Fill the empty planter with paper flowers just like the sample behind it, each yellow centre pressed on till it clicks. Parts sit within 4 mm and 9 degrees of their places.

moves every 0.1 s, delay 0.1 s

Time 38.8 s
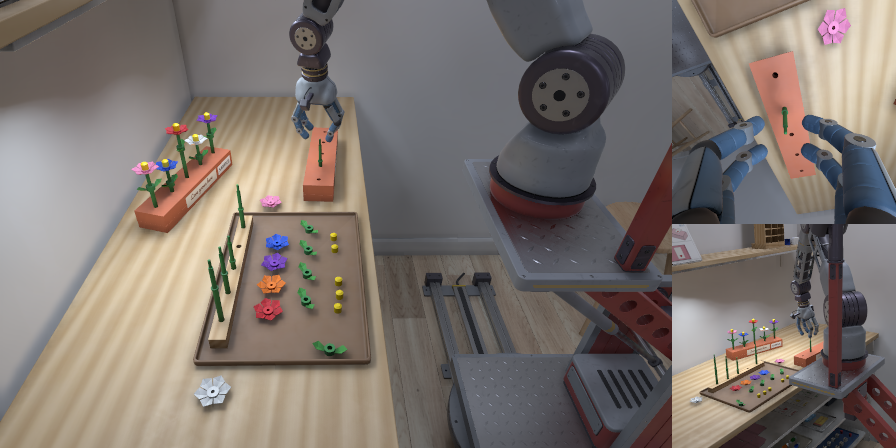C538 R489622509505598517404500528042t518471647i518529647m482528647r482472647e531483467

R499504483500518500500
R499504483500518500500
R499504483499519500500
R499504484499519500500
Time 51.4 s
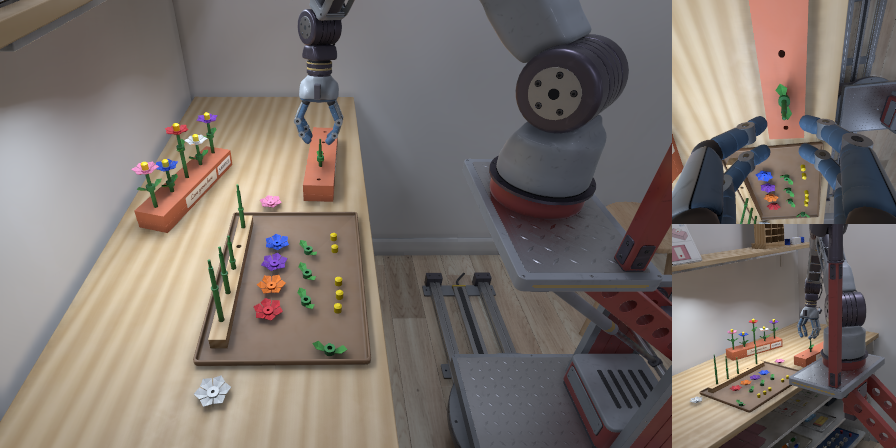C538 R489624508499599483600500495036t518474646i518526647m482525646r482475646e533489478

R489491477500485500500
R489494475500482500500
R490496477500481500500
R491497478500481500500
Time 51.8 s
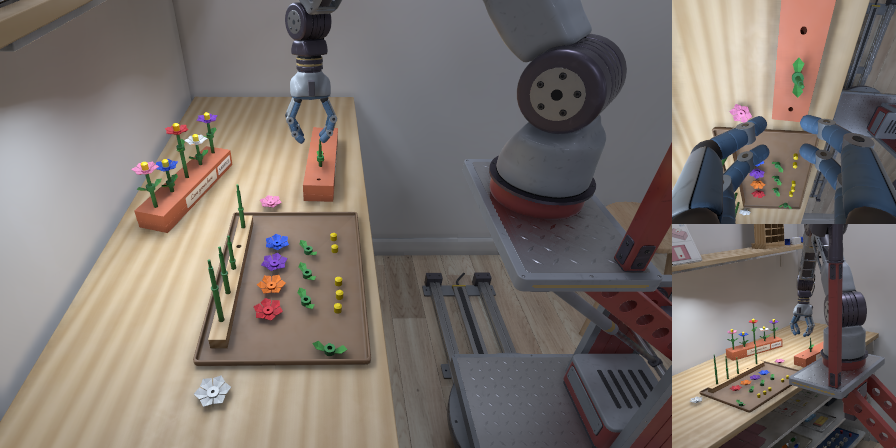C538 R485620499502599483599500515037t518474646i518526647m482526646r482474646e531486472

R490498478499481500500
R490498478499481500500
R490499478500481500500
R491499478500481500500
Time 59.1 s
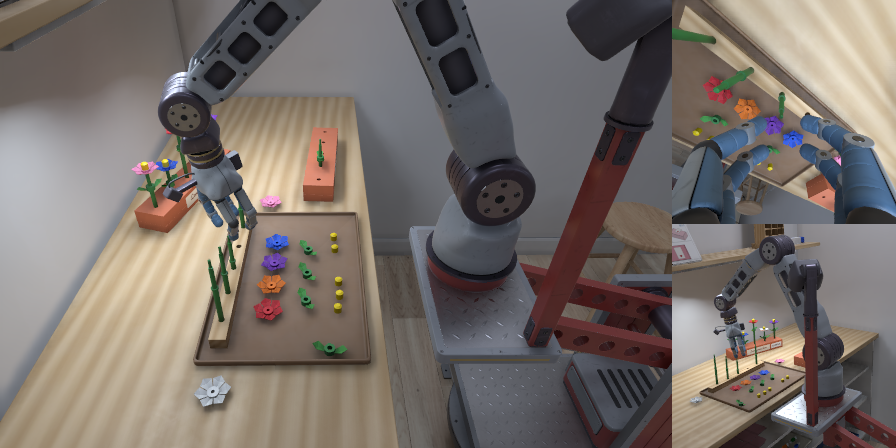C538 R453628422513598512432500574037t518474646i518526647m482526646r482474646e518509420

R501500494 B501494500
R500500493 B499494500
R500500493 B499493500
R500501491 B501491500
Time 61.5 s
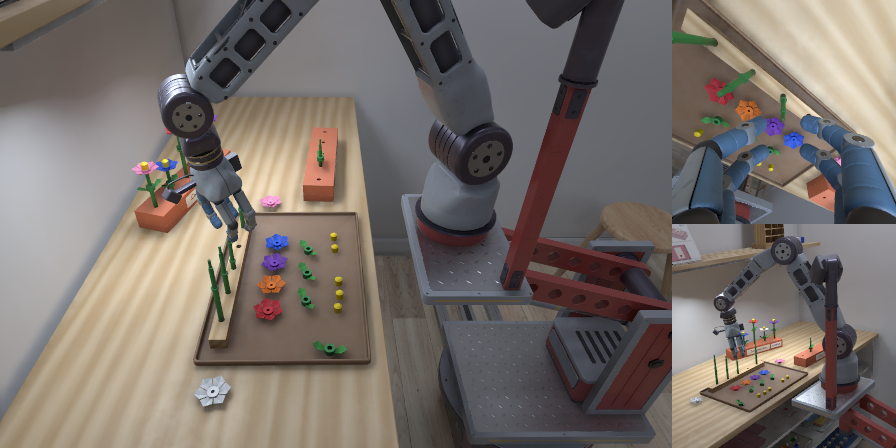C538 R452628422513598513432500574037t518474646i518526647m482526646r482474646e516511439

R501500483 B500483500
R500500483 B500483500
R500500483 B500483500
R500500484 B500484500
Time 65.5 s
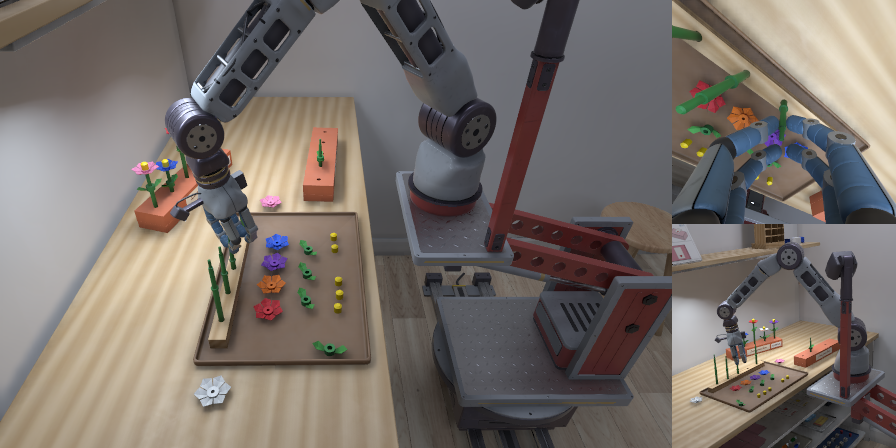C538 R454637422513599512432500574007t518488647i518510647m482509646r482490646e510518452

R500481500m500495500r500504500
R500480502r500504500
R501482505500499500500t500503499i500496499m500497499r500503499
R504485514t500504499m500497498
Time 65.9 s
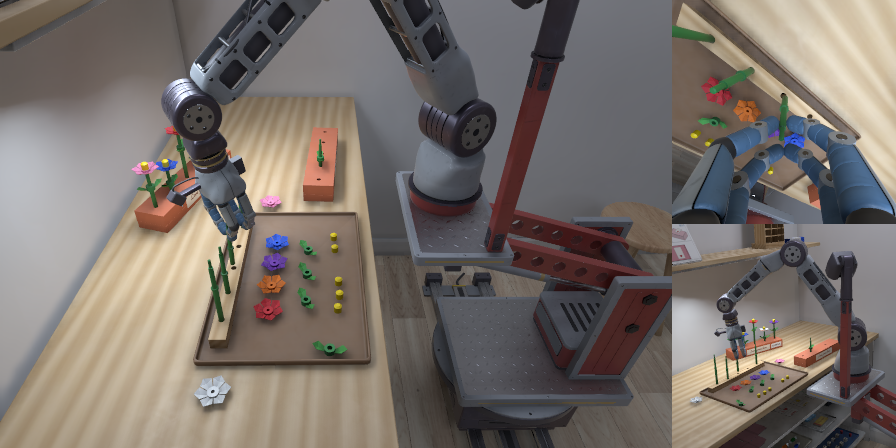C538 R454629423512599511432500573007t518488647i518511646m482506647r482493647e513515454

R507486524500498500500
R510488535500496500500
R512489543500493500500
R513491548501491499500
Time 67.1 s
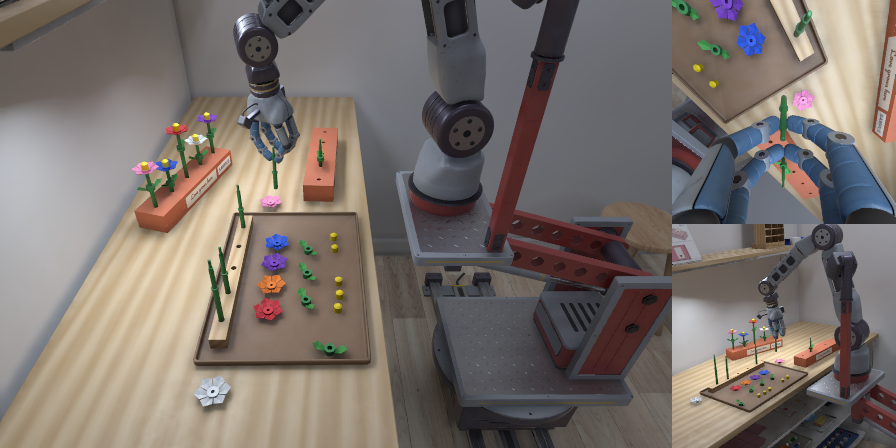C538 R470618479508599515411500546005t518489647i518510647m482506646r482493646e538500479

R514497551501490500500
R514497551501490500500
R515497551501490500500
R515498551501490499500
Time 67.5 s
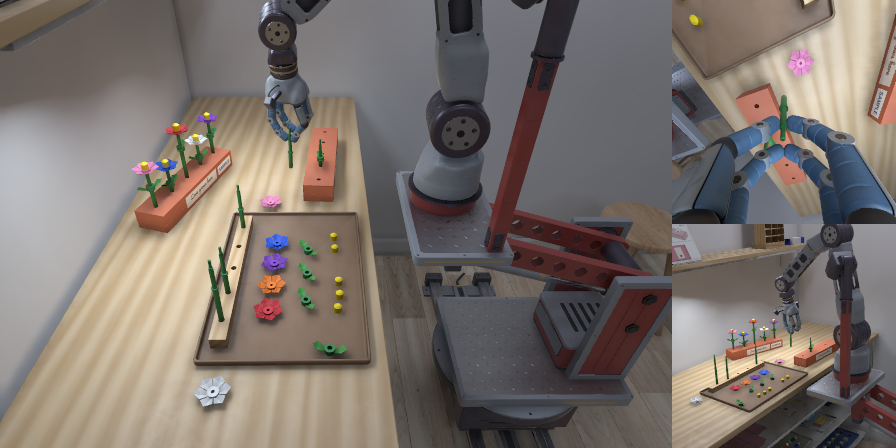C538 R476617501505599516405500532005t518489647i518510647m482506646r482493646e546498485

R514499551501490499500
R514500551501490500500
R515500551501490500500
R515501551501491500500
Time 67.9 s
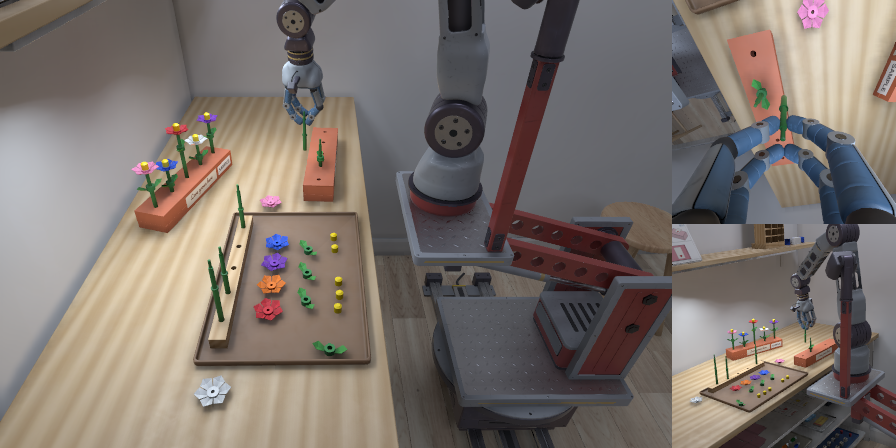C538 R482617523503599517402500517005t518489647i518510647m482506646r482493646e551498488

R514502550500491500500
R512503545500493500500
R510506539501495500500
R508508530
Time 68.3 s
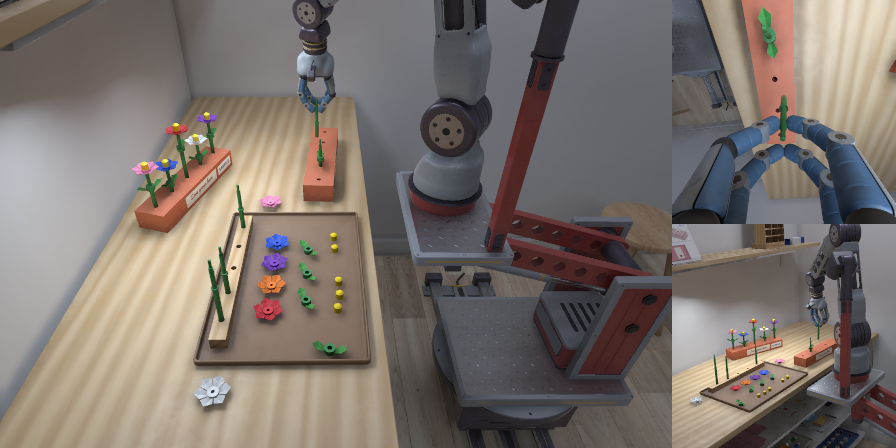C538 R488618544501599516400500506005t518489647i518510647m482506646r482493646e551498493

R506509522501499500500
R504508513
R502507506
R500504502
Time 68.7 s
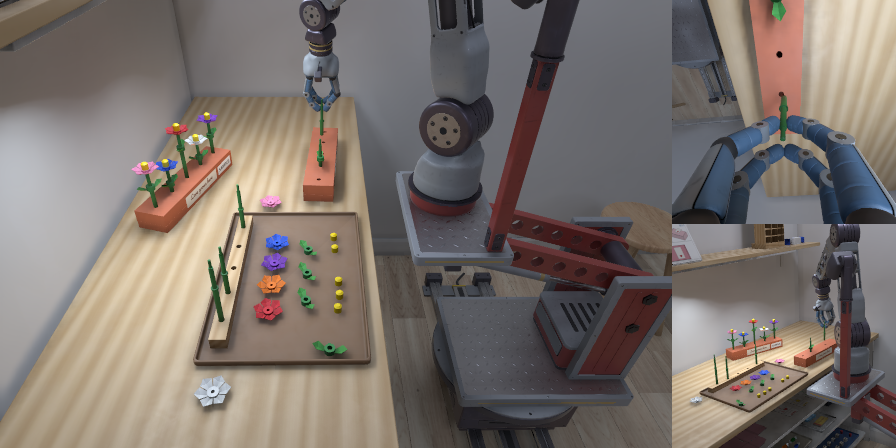C538 R491622552500599517400500504005t518489647i518510647m482506646r482493646e548499498

hold
hold
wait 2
R501502499
R501504499500500499500
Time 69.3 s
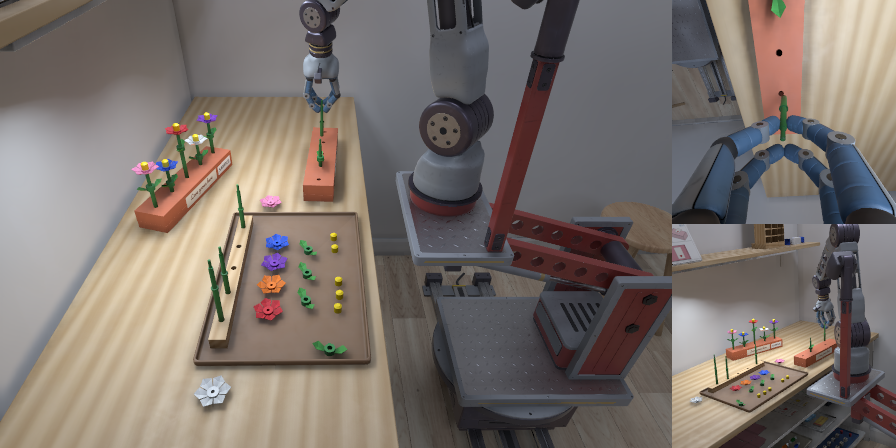C538 R490622552501598517400500504005t518489647i518510647m482506646r482493646e547499498

R502505499501499499500
R502506499501500499500
R501506499
R500506500500500499500
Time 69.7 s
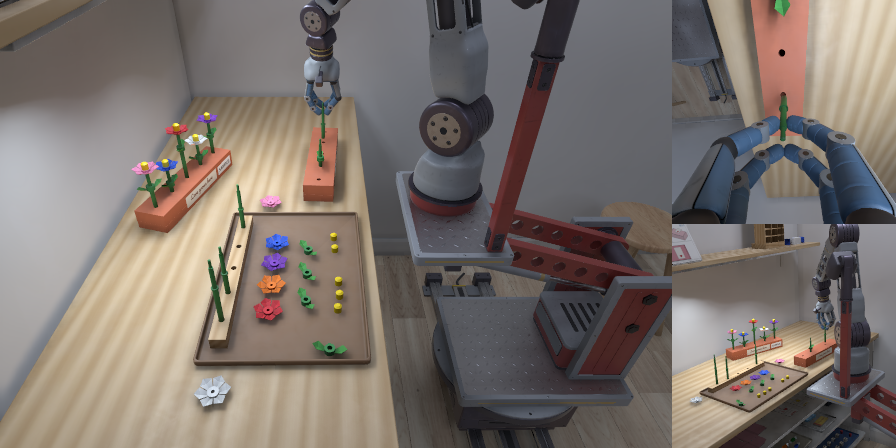C538 R491624552502598518400501504005t518489647i518510647m482506646r482493646e546500499

R500505500
R500506500t500502499i500495498
R500507500
R500508500
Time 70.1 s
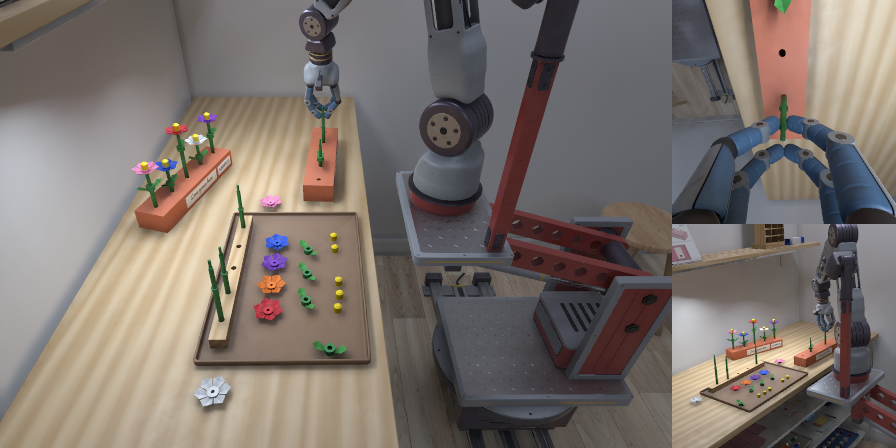C538 R491627552502598518400502504005t518489647i518510647m482506646r482493646e544500500

R500509500
R500510500
R500511500
R500510500
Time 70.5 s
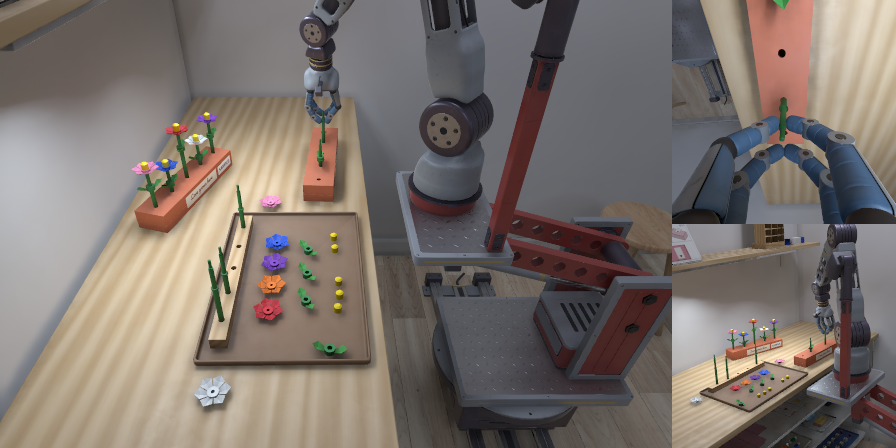C538 R491631552502598518400502504005t518489647i518509646m482506646r482493646e542501502

R500507500
R501504500
hold
R500501500
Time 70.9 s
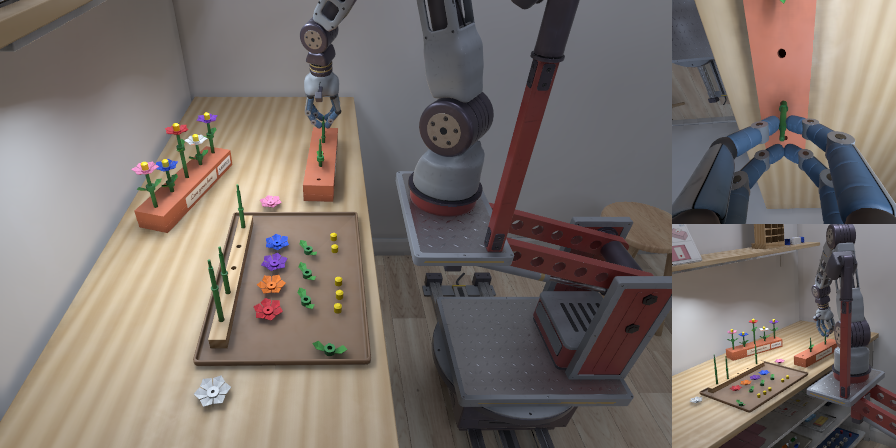C538 R491634552503598518400502504005t518489647i518509646m482506646r482493646e540502503

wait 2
R500499500t500502499i500497499m500498499r500502499
Rt500501500i500499500m500499500r500501500
R500499500t500499500i500501500m500501500r500499500
R500498500
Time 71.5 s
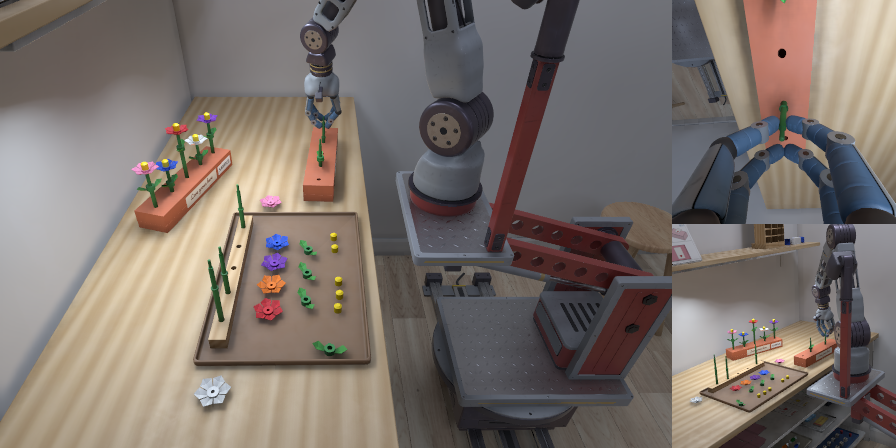C538 R491634552502598518400502504005t518489647i518510646m482506646r482493646e540502503

R500494500t500499500i500501500m500501500r500499500
R500490500t500499500i500501500m500501500r500498500
R500484500t500497500i500503500m500503500r500497500
R500479499t500494500i500507500m500509500r500491500
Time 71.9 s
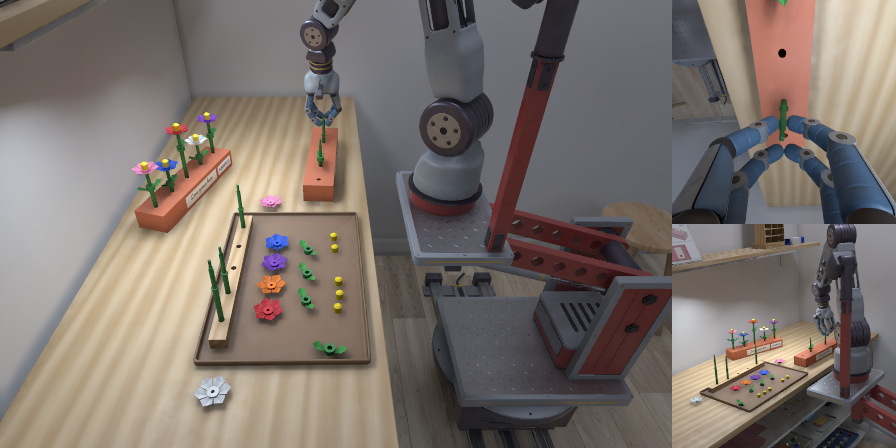C538 R491632552502598518400502504008t518487647i518511647m482508647r482491647e541501502

R500480496t500491500i500510500m500513500r500488500
R499485491t500489500i500512500m500514500r500487500
R498490480500499500500t500489500i500512500m500514500r500487500
R499492469500497500500t500492500i500509500m500510500r500490500
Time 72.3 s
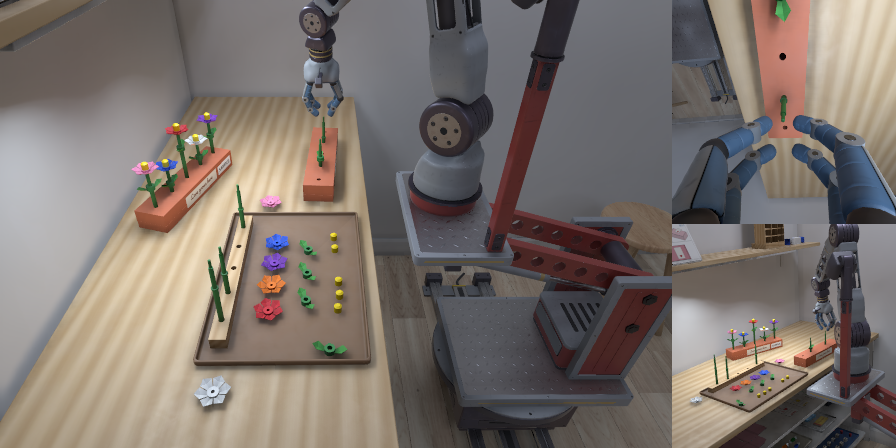C538 R491624550502598519400502504026t518478647i518520646m482519646r482481646e547499498

R498494458500495500500t500496500r500494500
R498497450500494500500
R497500446499493500500
R497501445499492500500
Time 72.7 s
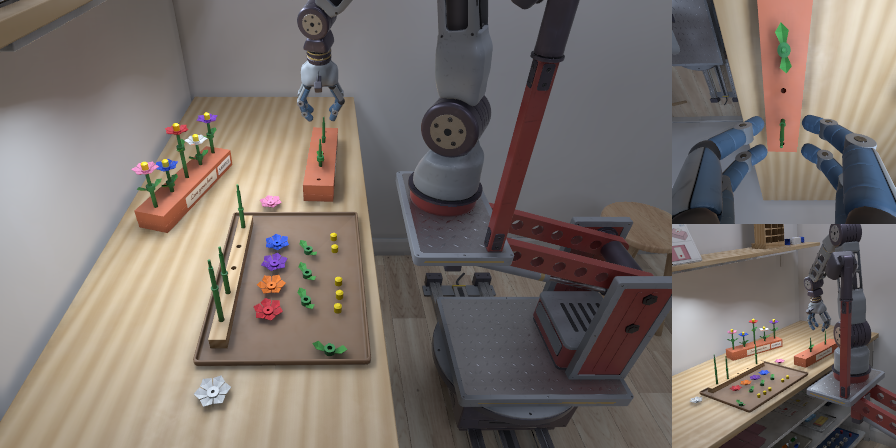C538 R490621533501598519400502497042t518471647i518528647m482528647r482471647e553497490

R497502444499492501500
R497502444499492501500
R497503444499492500500
R497505444499492500500
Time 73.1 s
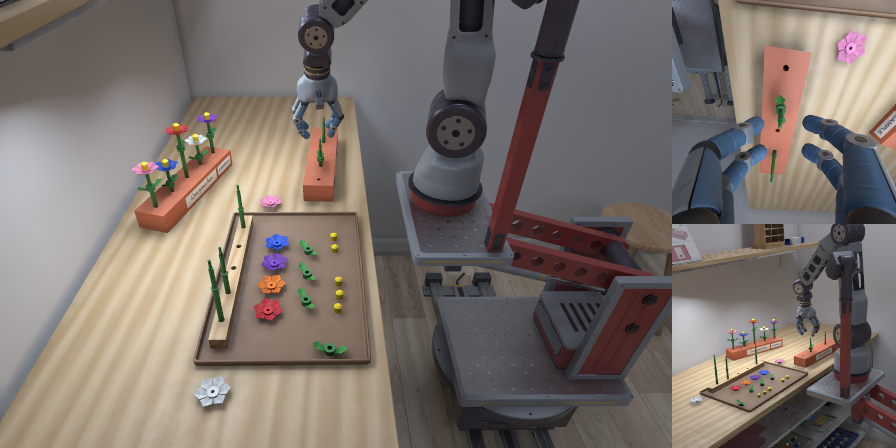C538 R489622509498598519401501486042t518471647i518529647m482529647r482471647e559497485

R497506444499492500500
R497507444498492500500
R497508444498492500500
R497509444499492500500
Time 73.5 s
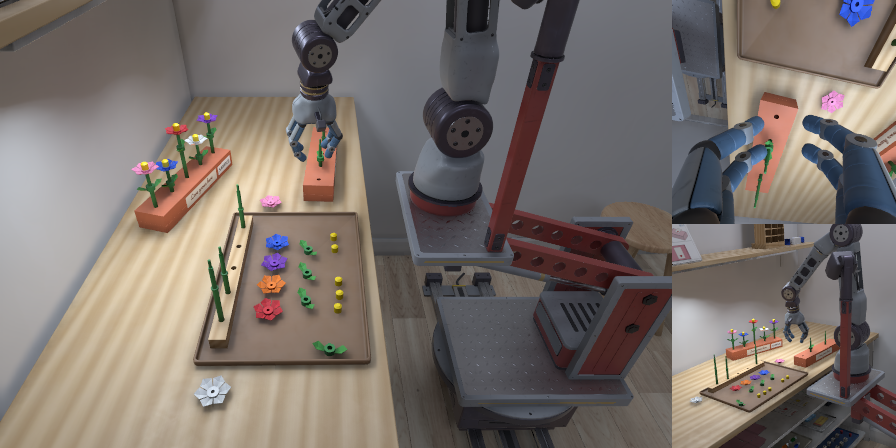C538 R488624485496598519403501474042t518471647i518529647m482529647r482471647e557497482

R497511444499491500500
R497513444498491500500
R497515445498492500500
R497516446499492500500
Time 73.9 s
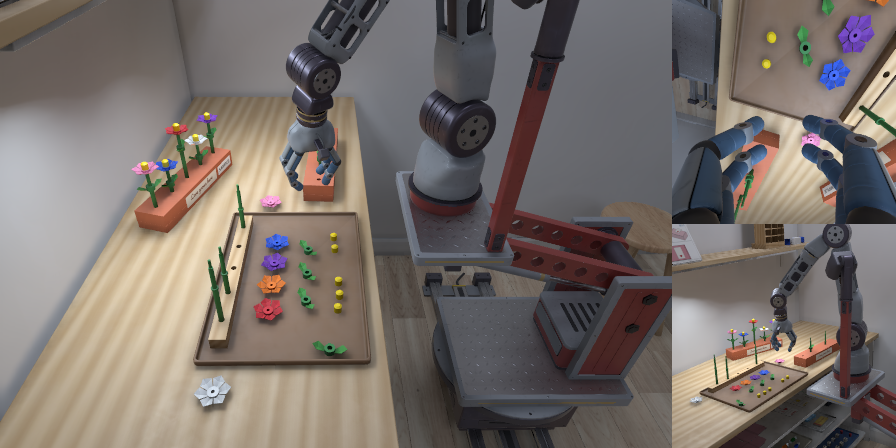C538 R487628461494598517408501462042t518471647i518529647m482529647r482471647e550498476

R496519447499492501500
R496521449499493501500
R498522454499494500500
R498522461499495500500
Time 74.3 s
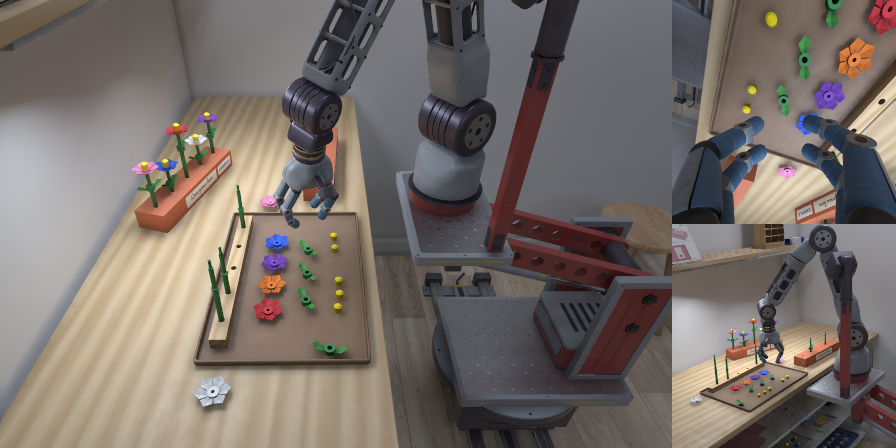C538 R486636439491598516412500452042t518471647i518529647m482529647r482471647e539502464

R498521471
R499519480499499500500
R499514488
R500510495
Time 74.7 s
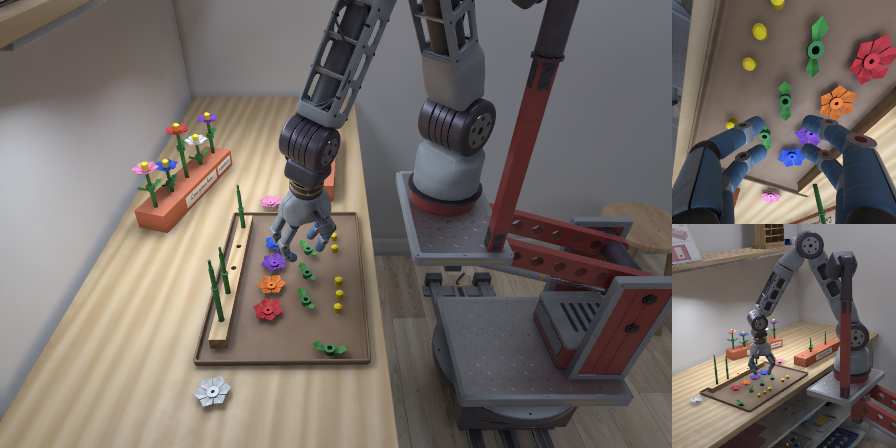C538 R485645425490598516415500448042t518471647i518529647m482529647r482471647e532507452

R500505498
hold
hold
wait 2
R500506501t500504500i500497500m500497500r500503500
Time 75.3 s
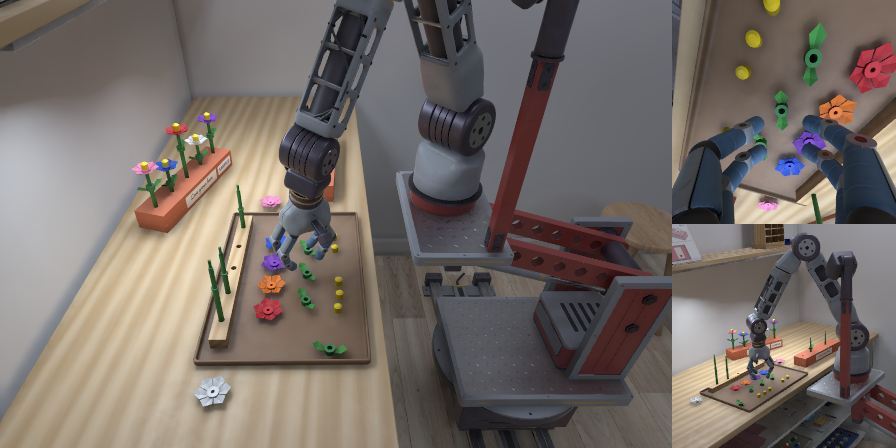C538 R485647424490598515415500448042t518471647i518529647m482529647r482471647e530508450

R501513502499500499500t500508500i500493500m500493500r500507500
R501517502t500511500i500490500m500490500r500510500
R500517501t500511500i500488500m500488500r500512500
R500513500t500502500i500498500m500498500r500502500
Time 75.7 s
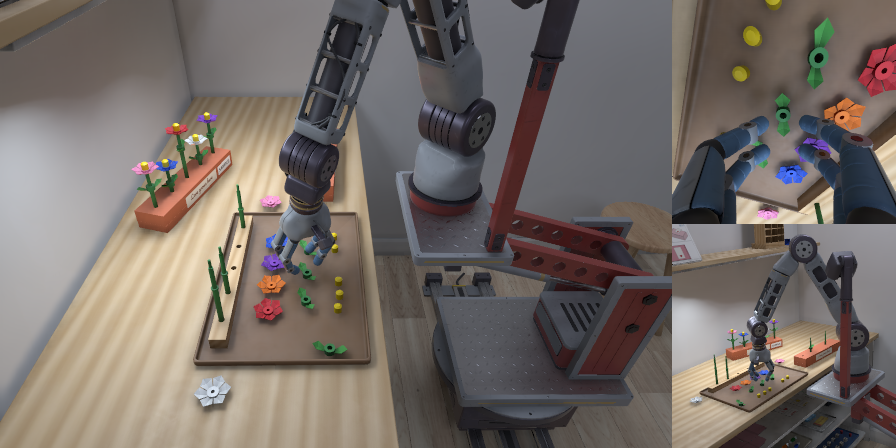C538 R485652424491599514415500448029t518478647i518523647m482523647r482477647e527510449

R500508501t500502499i500498499m500498499r500502499
R500504500t500503500i500498500m500498500r500502500
R500502500t500502500i500498500m500498500r500502500
Rt500501500
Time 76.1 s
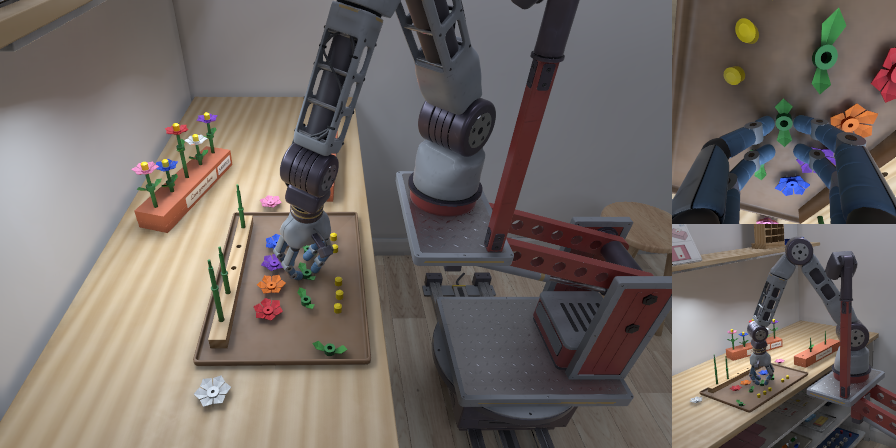C538 R485656424491599514415500448019t518483646i518518646m482518646r482482646e525512446

Rt500501500i500498500m500498500r500502500
hold
R500499500
R500496500t500502499i500497499
R500492501m500499500r500501500
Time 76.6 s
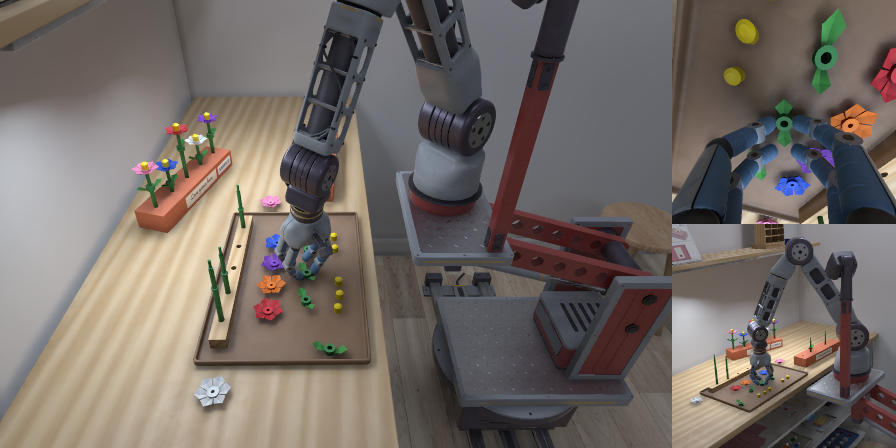C538 R485656424491599514415500448017t518484647i518517647m482515646r482485646e525512446

R500487504t500502499
R499483509
R499481519500502500500
R498480530500503500500
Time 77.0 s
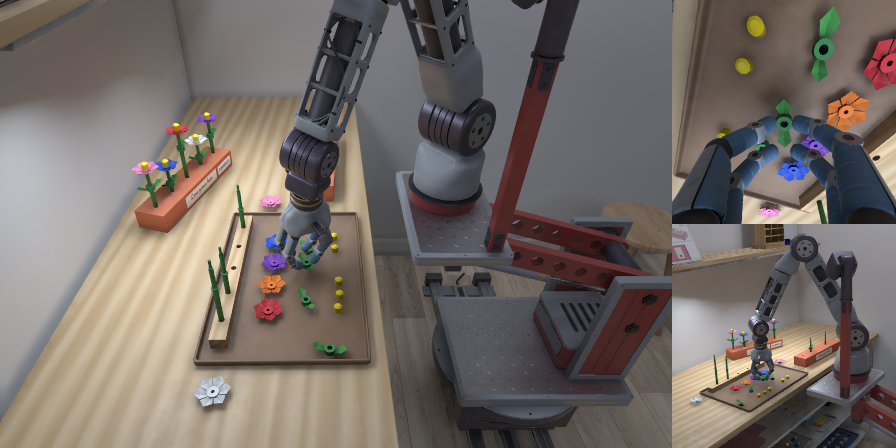C538 R485650427491599514415500448016t518485647i518517646m482515646r482485646e528509450

R497480540501505500500
R496480547501506500500
R496481551500507500500
R495482553500508500500
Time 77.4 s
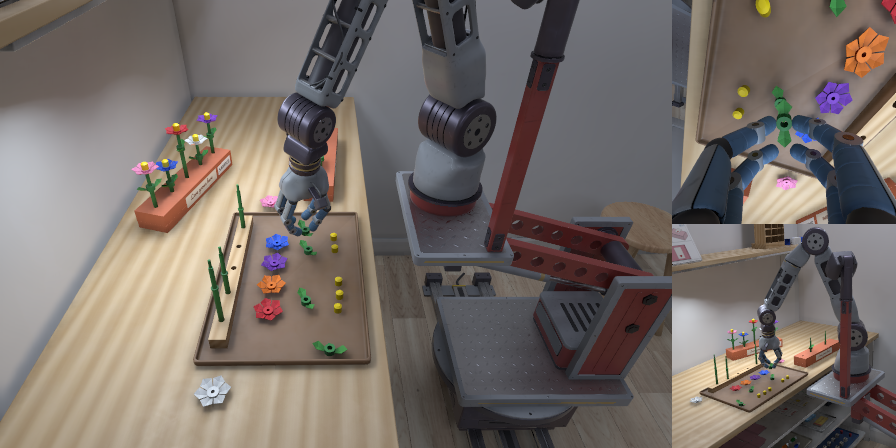C538 R484641445492599515411500455016t518485646i518517646m482514646r482485646e534504463

R495483553501508500500
R495484553501508500500
R495485553501508500500
R495486553501508500500
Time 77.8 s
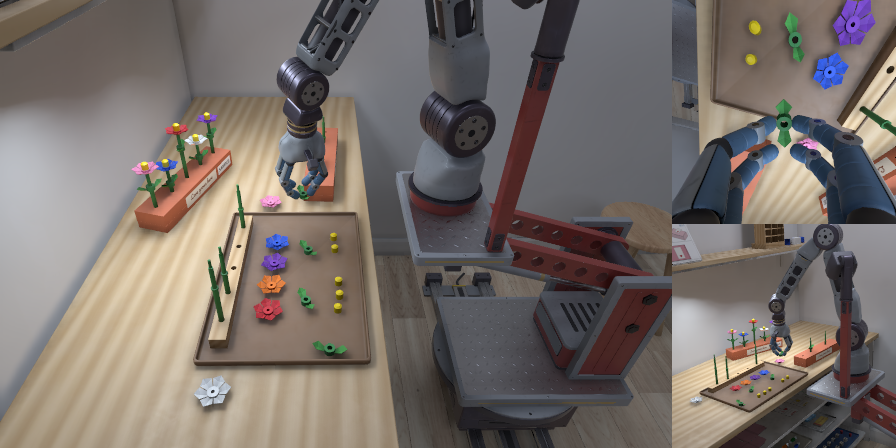C538 R482634468494599515406500466016t518485646i518516646m482514646r482485646e542500475

R496486553501508500500
R496486554501508500500
R497486554501508500500
R498486554501508500500
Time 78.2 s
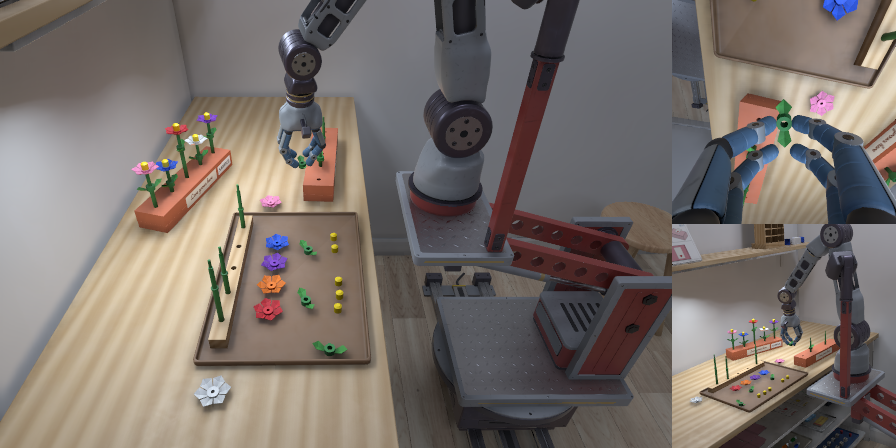C538 R480628491496599516403500477015t518485646i518516646m482514646r482485646e547498482

R499487554501508500500
R500488554501508500500
R502488555501508500500
R504489555501507500500
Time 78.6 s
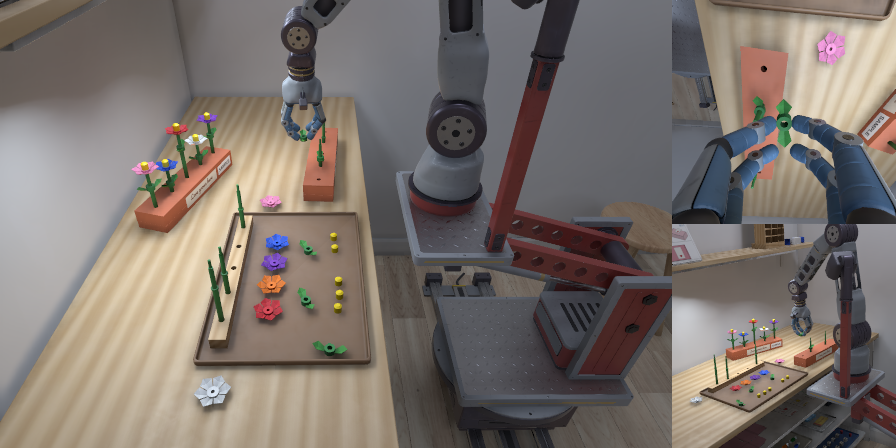C538 R480622515498599516401500489015t518485646i518516646m482514646r482485646e550498487

R506491554501507500500
R507492553501507500500
R509494549501506499500
R510497543501505499500
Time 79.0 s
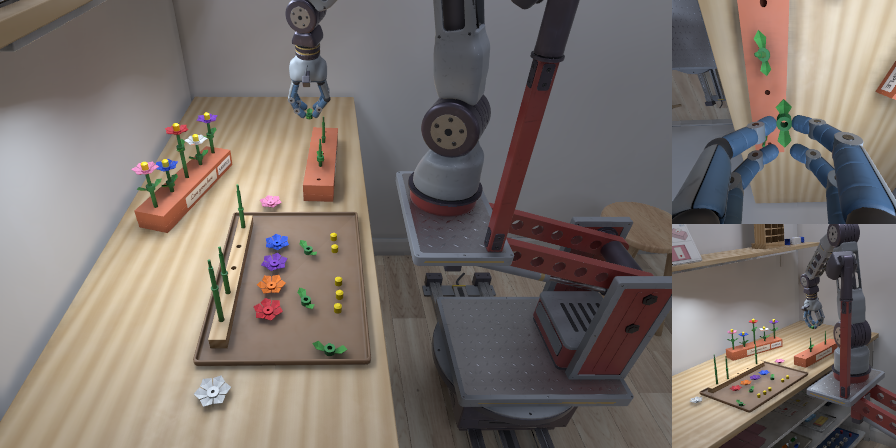C538 R484618538500599516400500499015t518485646i518516646m482514646r482485646e549498492

R509501534
R508505525501501500500
R505506515
R502506507
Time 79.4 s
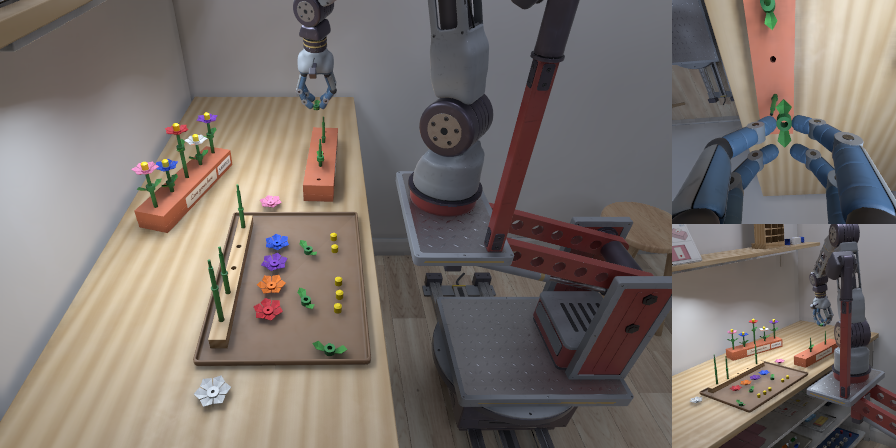C538 R487619551501599517400500503015t518485646i518516646m482514646r482485646e547499497

R501504502
hold
hold
hold
hold
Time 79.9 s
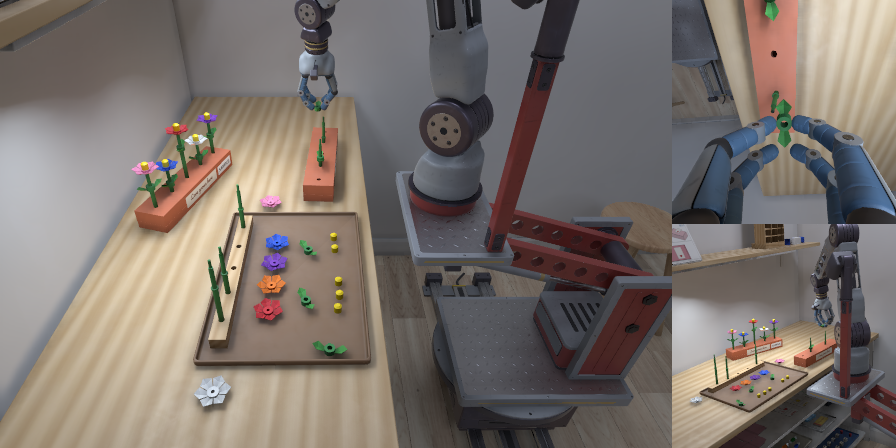C538 R488620552501599517400500503015t518485646i518516646m482514646r482485646e546499498

R501502500
R503503500
R506504500
R507503499
R507504499
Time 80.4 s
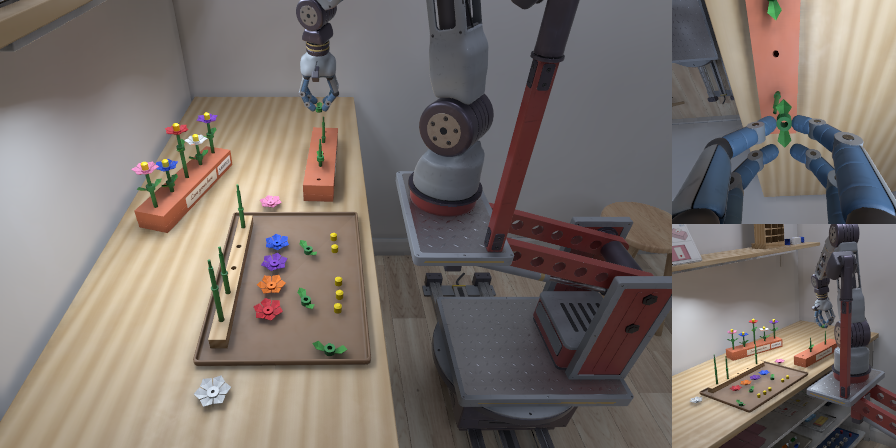C538 R489622552501599517400500503015t518485646i518516646m482514646r482485646e546499498

R506504499
R504504500
R502504500
R501505500
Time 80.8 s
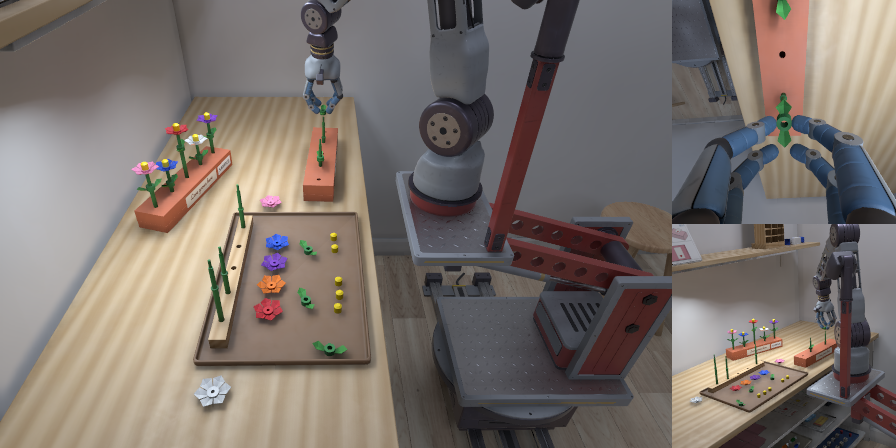C538 R492623552501599517400500503015t518485646i518516646m482514646r482485646e547499498

R500506500
R500507500
R500508500
R500507500
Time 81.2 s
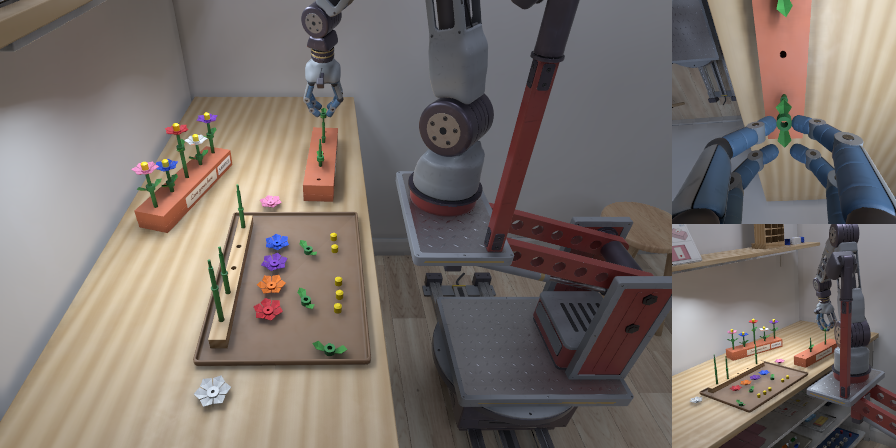C538 R492626552501599517400500503015t518485646i518516646m482514646r482485646e546500499

R500505500
R500503500
hold
hold
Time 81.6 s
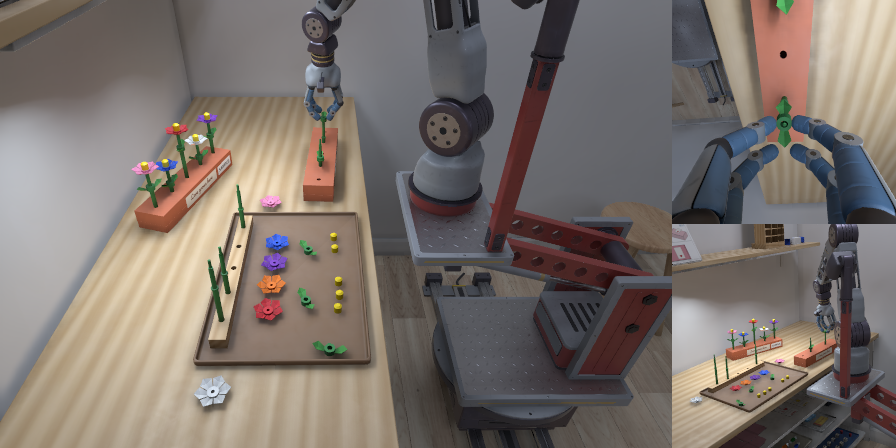C538 R492628552501599517400500503015t518485646i518516646m482514646r482485646e544500500

hold
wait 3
R500500500503502500500
R500500500505503500500
R500502499504502500500
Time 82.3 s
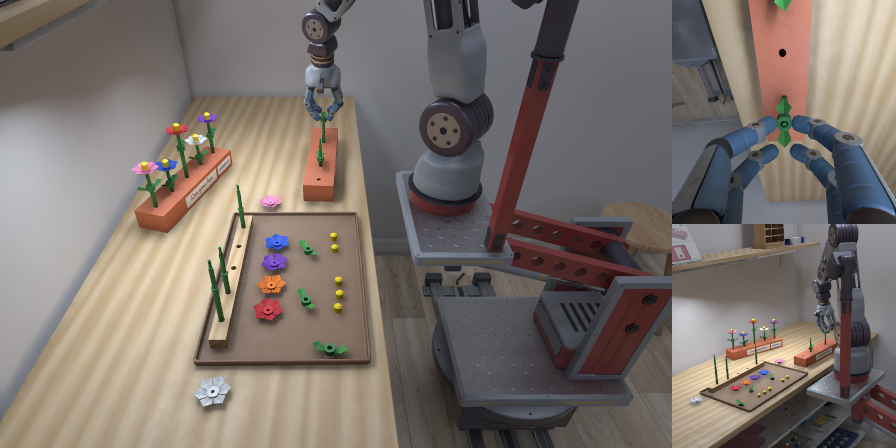C538 R492628552501598520400500505015t518485646i518516646m482514646r482485646e544500500

R500503499
R500504500
R500504500
R500505500
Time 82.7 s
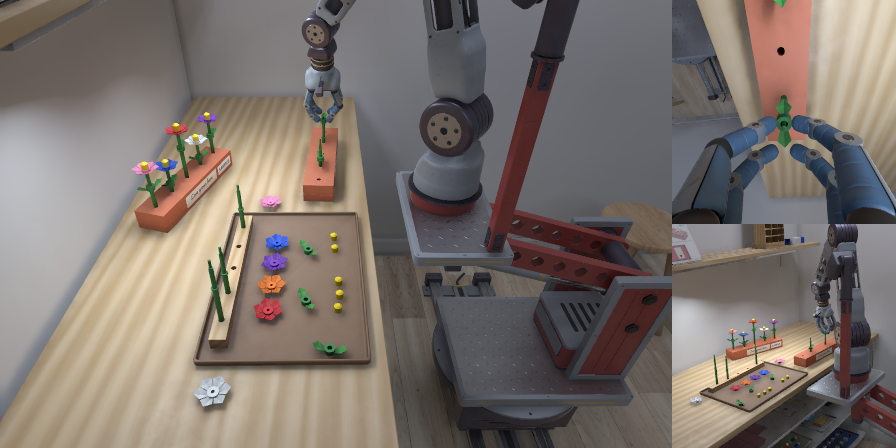C538 R492630552501598522400500506015t518485646i518516646m482514646r482485646e544500500

R500507500
R500510501498499500500
R500512501497498500500
R499514501497498500500
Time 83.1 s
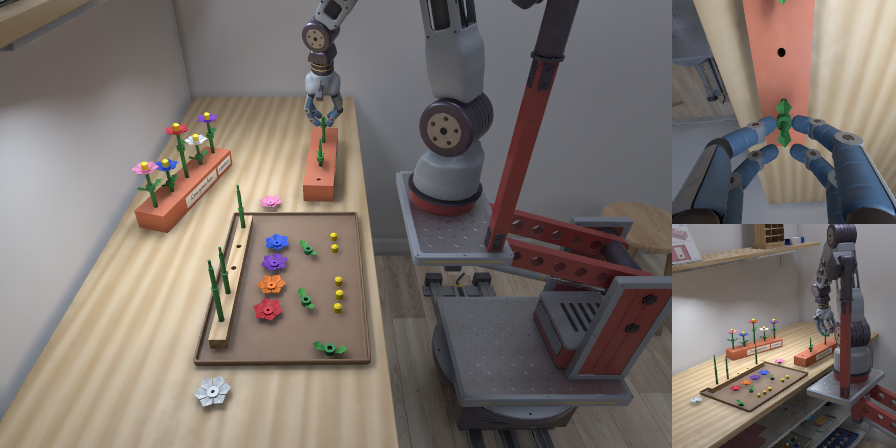C538 R492633552501598520400500505015t518485646i518516646m482514646r482485646e542501502

R499515500497498500500
R500513501
R500511500499499500500
R500508500
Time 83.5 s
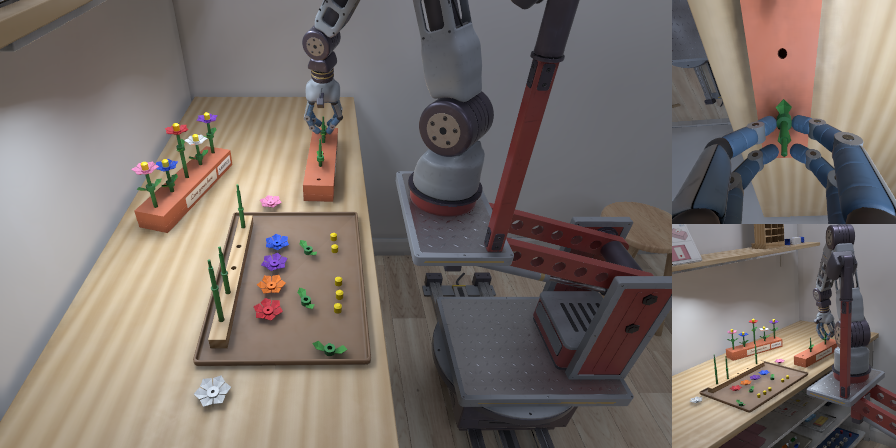C538 R492639552501599517400500503015t518485646i518516646m482514646r482485646e537503506

R500505500
hold
hold
Rt500501500
Ri500499500
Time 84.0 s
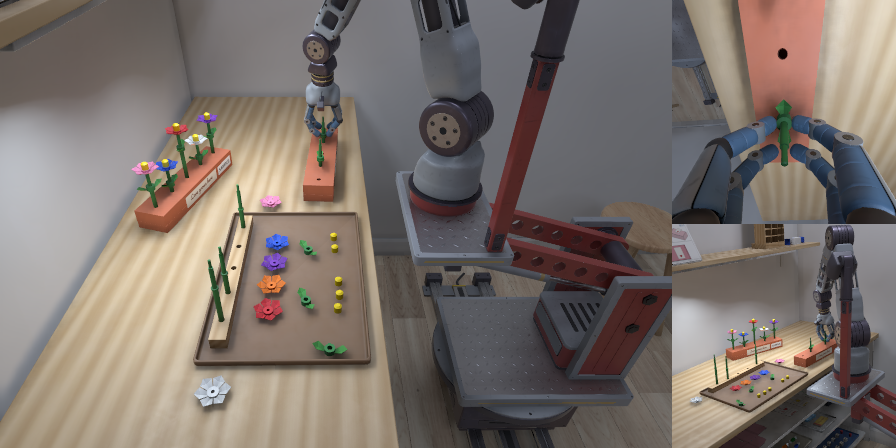C538 R491641552501599517400500502015t518485646i518516646m482514646r482485646e536504507

R500499500t500499500i500501500
R500498500m500501500r500499500
R500495500t500499500i500501500m500502500r500498500
R500491500t500499500i500501500
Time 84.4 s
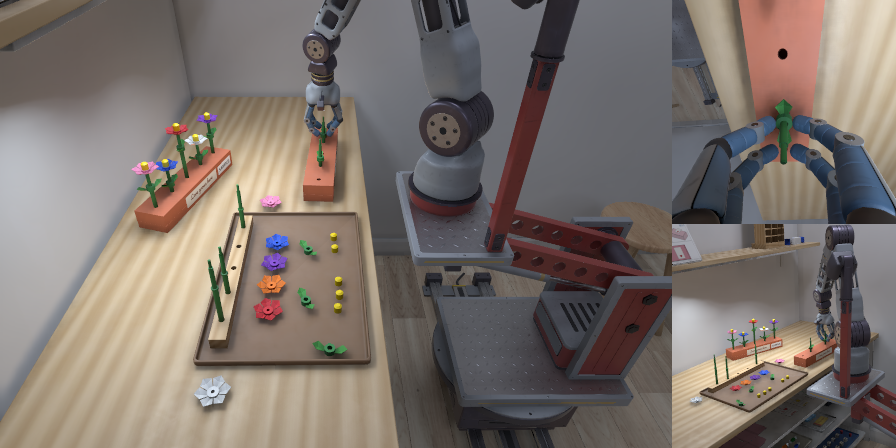C538 R492640552501599517400500502018t518484647i518517646m482515646r482485646e536504507

R500483500t500497500i500503500m500504500r500496500
R500476500t500493500i500507500m500507500r500493500
R500473500t500491500i500509500m500510500r500490500
R499474500i500507500
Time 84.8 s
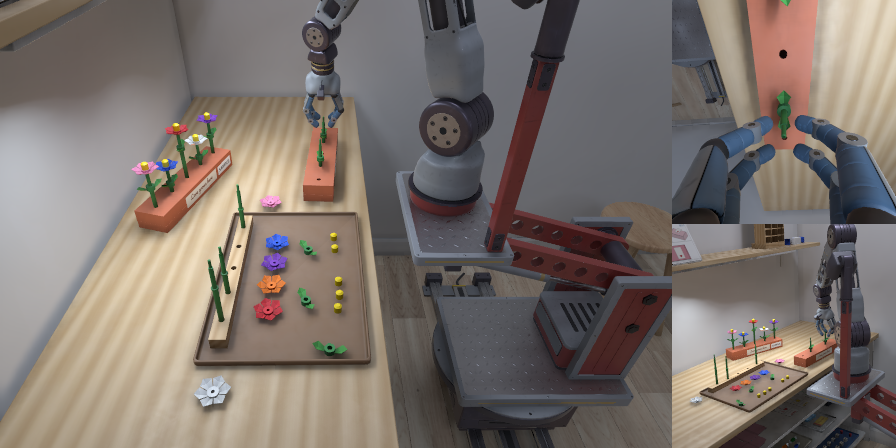C538 R492632552501599517400500502027t518479647i518522647m482520646r482480646e541501503

R498478496i500503500
R496482491i500501500
R492485481
R487487471
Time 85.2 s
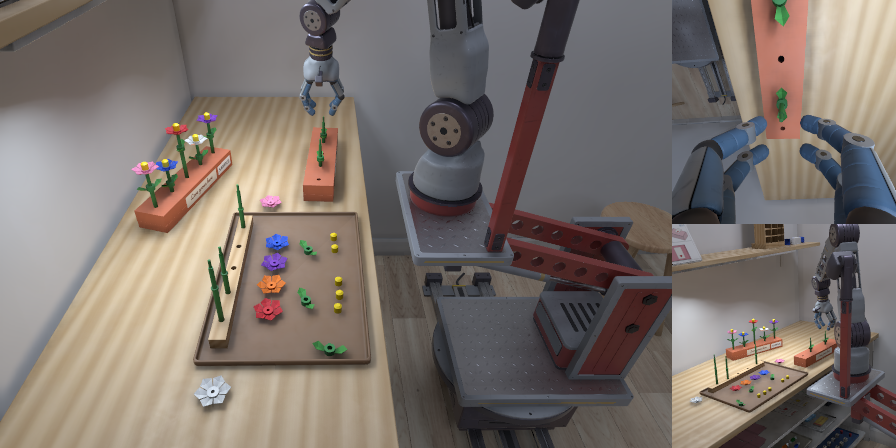C538 R490623549501599517400500502037t518474647i518526647m482526646r482474646e547499498

R483489462
R480490456
R479492453
R479494452500500501500
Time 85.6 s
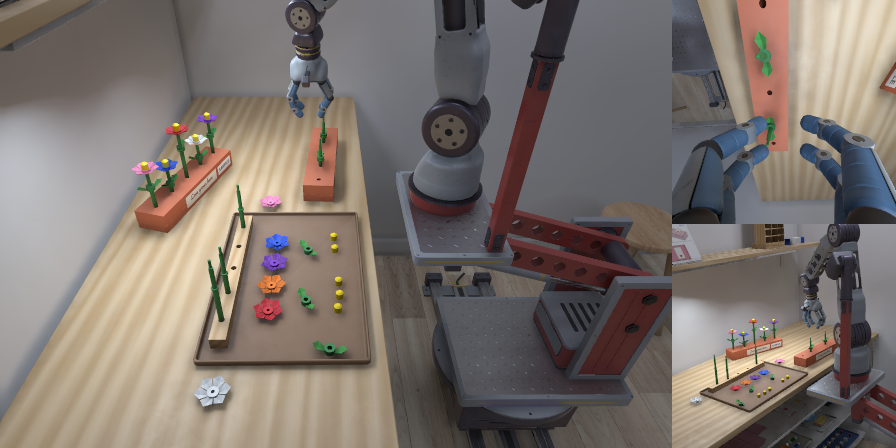C538 R483618532501598517400500502037t518474647i518526647m482526646r482473646e549498492

R479495452
R478495452
R478497452499501500500
R478498451
